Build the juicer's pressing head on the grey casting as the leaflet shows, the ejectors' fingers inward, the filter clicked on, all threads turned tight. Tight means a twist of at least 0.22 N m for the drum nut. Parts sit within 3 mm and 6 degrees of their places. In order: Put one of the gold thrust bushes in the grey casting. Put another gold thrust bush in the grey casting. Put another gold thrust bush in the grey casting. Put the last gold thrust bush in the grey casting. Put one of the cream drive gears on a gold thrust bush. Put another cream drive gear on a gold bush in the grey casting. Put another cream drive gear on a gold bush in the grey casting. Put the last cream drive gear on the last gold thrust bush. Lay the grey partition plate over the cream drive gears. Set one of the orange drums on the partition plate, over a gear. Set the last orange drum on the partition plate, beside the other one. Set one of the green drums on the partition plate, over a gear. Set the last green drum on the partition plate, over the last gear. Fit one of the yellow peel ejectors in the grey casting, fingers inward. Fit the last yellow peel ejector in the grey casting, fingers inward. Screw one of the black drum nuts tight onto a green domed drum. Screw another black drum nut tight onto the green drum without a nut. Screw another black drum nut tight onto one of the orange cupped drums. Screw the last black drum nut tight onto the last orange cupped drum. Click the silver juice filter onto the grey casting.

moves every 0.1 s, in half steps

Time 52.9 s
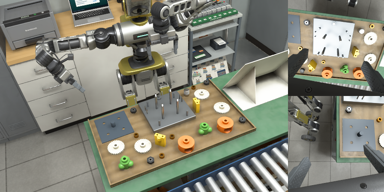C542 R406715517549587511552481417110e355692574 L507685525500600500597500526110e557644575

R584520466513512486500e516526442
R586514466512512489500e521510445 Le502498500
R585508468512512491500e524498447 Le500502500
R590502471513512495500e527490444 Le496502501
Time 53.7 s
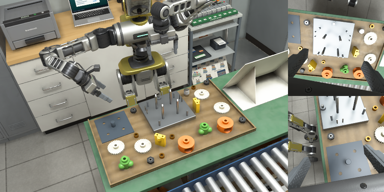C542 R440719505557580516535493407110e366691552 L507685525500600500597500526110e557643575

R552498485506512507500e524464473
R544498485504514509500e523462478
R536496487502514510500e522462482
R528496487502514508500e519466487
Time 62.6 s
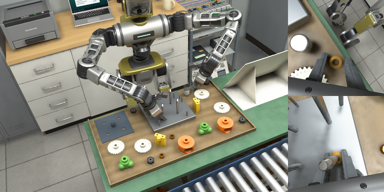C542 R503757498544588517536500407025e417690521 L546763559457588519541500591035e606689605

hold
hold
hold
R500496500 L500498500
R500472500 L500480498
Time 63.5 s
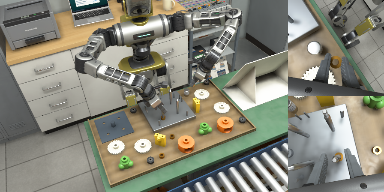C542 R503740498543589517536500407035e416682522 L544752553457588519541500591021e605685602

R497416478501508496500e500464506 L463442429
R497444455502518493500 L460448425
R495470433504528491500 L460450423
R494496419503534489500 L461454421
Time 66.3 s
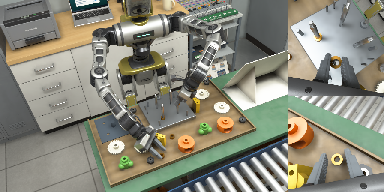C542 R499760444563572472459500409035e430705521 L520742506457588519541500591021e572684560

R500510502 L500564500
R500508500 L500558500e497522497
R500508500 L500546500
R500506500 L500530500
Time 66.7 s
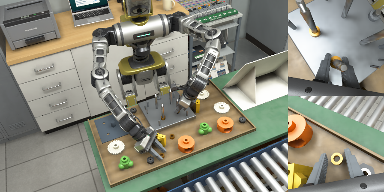C542 R499762444563572472459500409035e430706521 L519755506457588519541500591021e572689559

L500520500
R500502500 L500510498
hold
R500502500 L500502500
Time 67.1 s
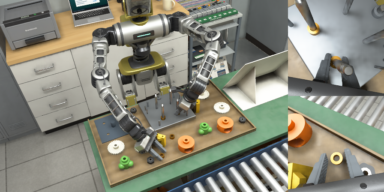C542 R499763444563572472459500409035e431707521 L520757506457588519541500591021e571691559

R500502500500500500477 L500502500500498500514
hold
hold
hold
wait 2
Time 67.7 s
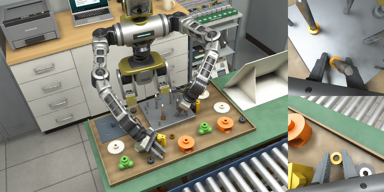C542 R499763444563572472459500409023e431707521 L520758506457588519540500592035e572691559

R500476500 L500474500
R499448504 L500446500
R499422521e450436496 L500414500
R499414544 L500396500
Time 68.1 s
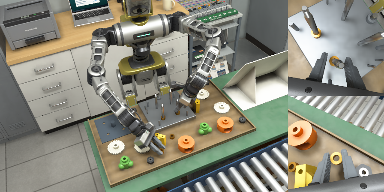C542 R499753446563572471459500409023e425699520 L520747505457588518540500592035e572686560

R497418569 L500396494500492500500
R496430590 L499412486500482500500
R497442604 L499436471500466500500e496464507
R497448612 L499460457502452500500e491470504
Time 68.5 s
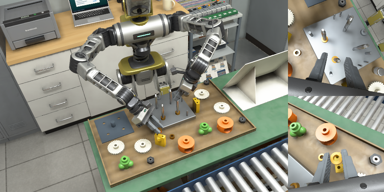C542 R498737464563572471459500409023e409681524 L520728502455588512526500596035e572677562

R498456616e457416536 L501482448500442500500
R496462616 L501496446500438500500
R497470618e466440537 L501508446500436500500
R497476620e460474529 L500518444498438500500
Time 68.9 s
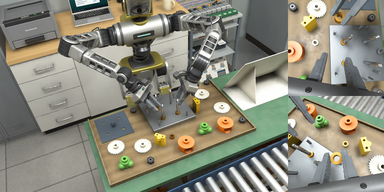C542 R497729489564572471459500409023e400665532 L520726491454589492481499598035e571673562

R497480618e462492522 L500524444498438500500
R497484610500498500500 L501528446500438500500
R499496587 L499532449500440500500
R500506558 L502536450498442500500
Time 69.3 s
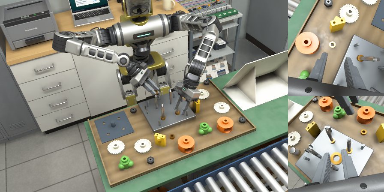C542 R496726512564572472459500409023e394662536 L520732479463589472440500580035e567672560

R501508527 L500536461498456500500
R502502508 L500530475500472500500
L501518489500486500500
hold
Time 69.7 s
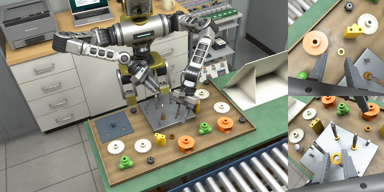C542 R496727516564572472460500409023e394663536 L520738473470588464422499563035e563673558

R500500500
L500500500500500498500
hold
L500500500500500500500
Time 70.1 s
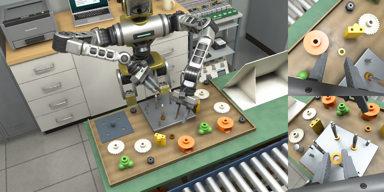C542 R496727516564572472460500409023e394663536 L520739473471588464422500563035e562673558

hold
R500510500 L500500500
R500520500
R500524500e504510493
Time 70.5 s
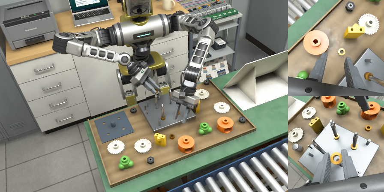C542 R496729516564572472460500409023e394664535 L520739473471588464422500563035e562673558

R500524500e507506494
R500530502
R500536500
R500544500
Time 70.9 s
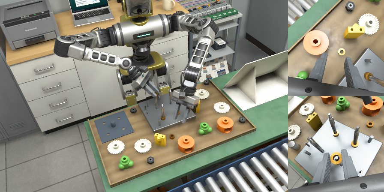C542 R496735516564572472460500408023e395668533 L520739473471588464422500563035e562673558

R500554500
R500562500
R500564498e506550482
R500556500e507542486
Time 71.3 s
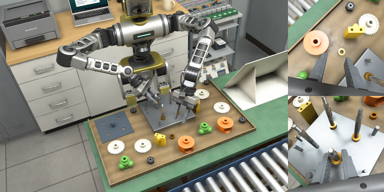C542 R496748515564572472460500409023e396678529 L520739473471588464422500563035e562673558

R500546500 L500500500
R500532500
R500520500
R500510500e494522500
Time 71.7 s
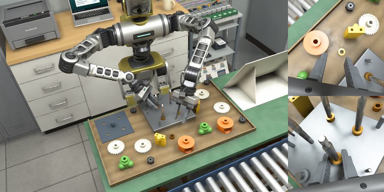C542 R497756516564572472460500409023e397685527 L520739473471588464422500563035e562673558

R500506500500500500512e490520501
Re498510500
R500498500 L498502500
R500478500 L491514496
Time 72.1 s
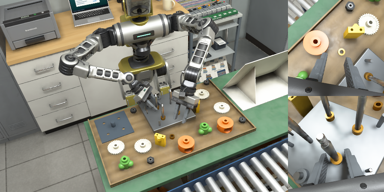C542 R497757516564572472460500409035e396687527 L520739473471588464422500563035e562673558

R498452500 L478530493
R498428500 L467548492
R500410500e493428520 L461558491
R501406496500502502500e498420525 L467554492
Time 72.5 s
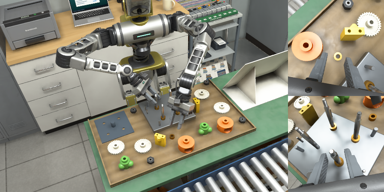C542 R496742515564572472459500409035e394676530 L513748471471588464422500563035e557679554

R498412492 L478540493
R492434475504506507500 L489520497
R484456454505512511500 L496506499
R477482434508518516500
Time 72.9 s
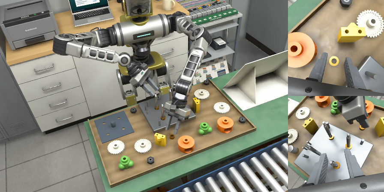C542 R494727510559575470455500411035e394665535 L510753470471588464422500563035e554682553

R471502417511522520500
R467520409513524519500
R467532411513524519500
R468538413513524519500e542510477
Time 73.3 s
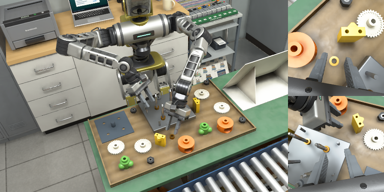C542 R488730491542586470440500420035e399665532 L510753470471588464422500563035e554682553

R470542415515524519500e547514476
R471548417515524517500
R471550417514522515500
R472552421514522515500
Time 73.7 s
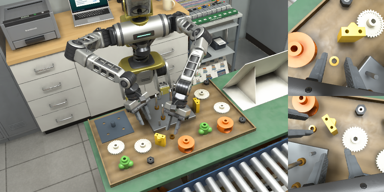C542 R481740473525593474427501431035e410671526 L510753470471588464422500563035e555682553

R473554426514520513500
R479548443511516510500
R486538462506510507500
R493520481501506504500
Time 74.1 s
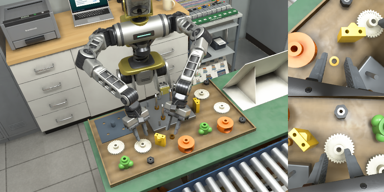C542 R477751461515597481420500440035e420680522 L510753470471588464422500563035e554682553

R499506494
hold
R500500500500500500500
hold
hold
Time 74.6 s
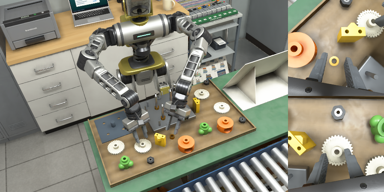C542 R476752460514597481419500441035e421681522 L510753470471588464422500563035e554682553

L500518500
L500534500
L500536500
L500530502
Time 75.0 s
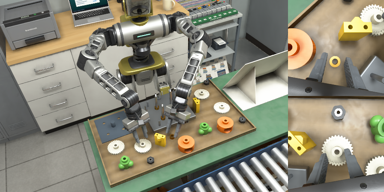C542 R476752460514597480419500441035e421681522 L510760470471588464422500563035e554685552

L500524500
L500520500
L500512500
L500508500
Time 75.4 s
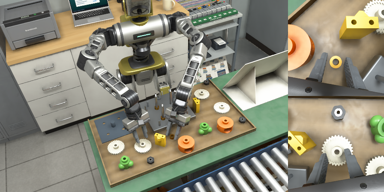C542 R476752460514597480419500441035e421681522 L510763470471588464422500563035e554688552

hold
hold
L500500500500500500477
hold
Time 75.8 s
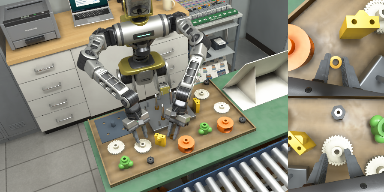C542 R476752460514597480419500441035e421681522 L510763470471588464422500563022e554688552

hold
hold
L500496502
L501476504
L500454508
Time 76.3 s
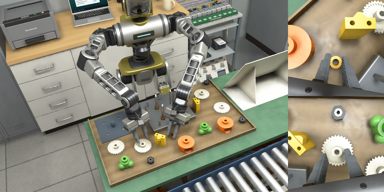C542 R476752460514597480419500441035e421681522 L510760471471588463422500563022e554687552

L502434531e521432517
L504426555
L504428573e546416542
L505436583e550428549
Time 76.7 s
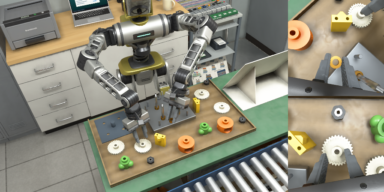C542 R476752460514597481419500441035e421681522 L511745483471588463422501563022e561670558

L504442588e542430553
L502446590e537434557
L503450592e542448560
L505452594e540456562
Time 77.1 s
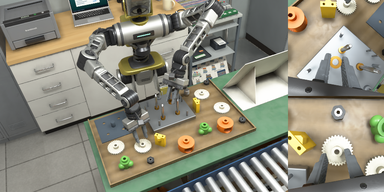C542 R476752460514597481419500441035e421681522 L512734503471588463422500563022e570656571

L506456596
L503464594e533466564
L502480574e532488546
L502494549e523498527
